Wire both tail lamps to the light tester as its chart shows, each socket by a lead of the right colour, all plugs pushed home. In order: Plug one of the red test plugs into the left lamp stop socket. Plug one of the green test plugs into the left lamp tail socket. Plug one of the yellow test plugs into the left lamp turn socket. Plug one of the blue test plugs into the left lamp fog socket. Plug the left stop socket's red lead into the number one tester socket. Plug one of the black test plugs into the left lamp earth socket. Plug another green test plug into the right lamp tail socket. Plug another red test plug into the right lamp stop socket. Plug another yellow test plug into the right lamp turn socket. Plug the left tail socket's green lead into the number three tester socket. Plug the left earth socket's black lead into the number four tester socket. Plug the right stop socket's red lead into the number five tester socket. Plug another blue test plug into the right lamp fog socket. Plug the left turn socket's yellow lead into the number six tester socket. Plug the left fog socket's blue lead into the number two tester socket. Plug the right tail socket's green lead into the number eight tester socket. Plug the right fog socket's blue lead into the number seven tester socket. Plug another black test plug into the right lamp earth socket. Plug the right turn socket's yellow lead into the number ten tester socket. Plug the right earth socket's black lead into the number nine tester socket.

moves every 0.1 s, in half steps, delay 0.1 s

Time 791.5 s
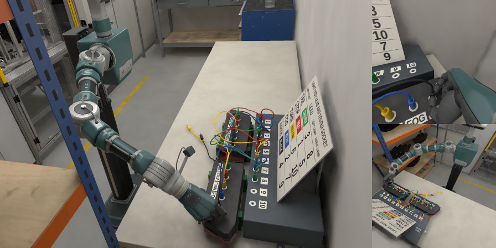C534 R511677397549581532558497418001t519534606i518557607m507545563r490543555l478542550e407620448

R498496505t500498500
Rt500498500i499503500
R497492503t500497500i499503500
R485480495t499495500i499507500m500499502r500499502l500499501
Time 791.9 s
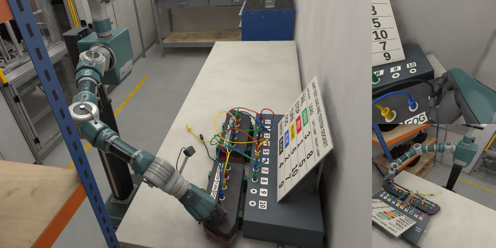C534 R511677397549581532558497419005t519532606i518559607m507545563r490543555l478542550e406619448

R471464486t499497500m500499506r500499504l500499503
R465442484t499498500m500498507r500498507l501498506
R471426488m500499507r500500505l501499504
R480412493m500500506r500500502
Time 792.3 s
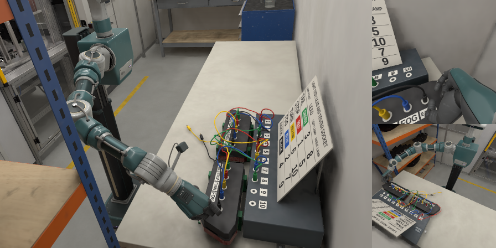C534 R505666393549581532558497418011t518529606i517565607m507543570r490541562l478540555e400615446

R486406501r500500502l500500502e481466497
R487410527
R489422560
R491450592t499500500r500500502l500500502
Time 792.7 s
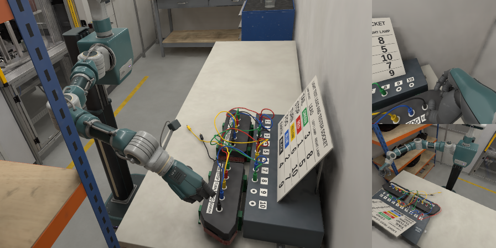C534 R503650396549581532558497418011t518528606i517566608m507544574r490541563l478540557e395609446

R498474613
R499490623
R500490625r500499501l501499501
R499490623
